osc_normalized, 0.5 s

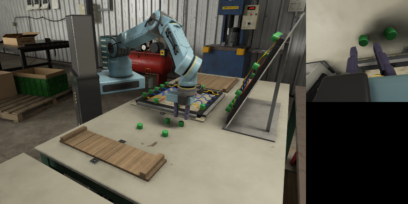R 81 -672 39, 0 0 -100, -51 86 0, 32. Base. Camera -365 -1263 375, 43 83 -36, 89 -46 0

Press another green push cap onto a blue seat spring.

[-0.005, 0.009, -0.155, 0.000, 0.000, 0.000, 0.11, 0.000, 0.000, 0.000]
